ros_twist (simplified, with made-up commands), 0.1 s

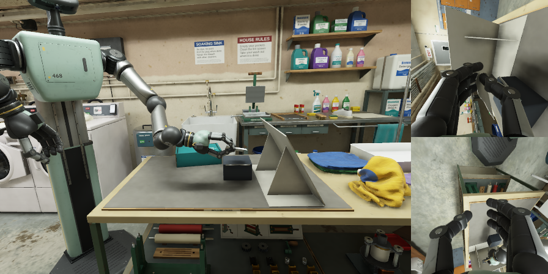R 421 -203 1033, 0 37 -93, -71 66 26, 27, tips 0 -23 145, 23 21 146, 0 22 147, -23 21 146. L 793 274 993, 81 55 -21, -17 -12 -98, 0, tips 0 8 144, 23 -3 146, 0 -7 146, -23 -4 146. Base. Camera 1199 -354 1222, -63 74 -24, 77 64 -4

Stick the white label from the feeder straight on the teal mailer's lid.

right_twist: {linear: {x: 0.001, y: -0.003, z: -0.001}, angular: {x: 0.00, y: 0.00, z: 0.00}}
right_gripper: {position: 0.027}
right_thumb: {thumb_x: 0.000, thumb_y: 0.000, thumb_z: 0.000}
right_index: {index_x: 0.000, index_y: 0.000, index_z: 0.000}
right_middle: {middle_x: 0.000, middle_y: 0.000, middle_z: 0.000}
right_ring: {ring_x: 0.000, ring_y: 0.000, ring_z: 0.000}
left_twist: {linear: {x: -0.118, y: -0.096, z: 0.046}, angular: {x: 0.00, y: -0.07, z: -0.79}}
left_gripper: {position: 0.000}
left_thumb: {thumb_x: 0.000, thumb_y: 0.000, thumb_z: 0.000}
left_index: {index_x: 0.000, index_y: 0.000, index_z: 0.000}
left_middle: {middle_x: 0.000, middle_y: 0.000, middle_z: 0.000}
left_ring: {ring_x: 0.000, ring_y: 0.014, ring_z: -0.010}
cmd_vel: {linear: {x: 0.000, y: 0.000}, angular: {z: 0.00}}
